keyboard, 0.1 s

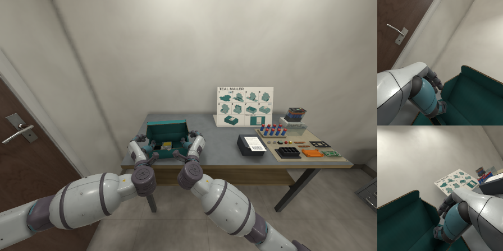R -5 455 547, -43 30 85, 81 -30 51, 34, tips 22 31 153, 30 85 155, 6 85 155. L -220 454 518, 20 30 93, 91 30 -29, 34, tips 21 -31 153, 30 -85 155, 6 -85 155. Base. Head 0 34. Camera 558, 0 57 82, 100 0 0

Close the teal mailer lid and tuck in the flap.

R> d2 r1 s14 L> d1 r1 s14
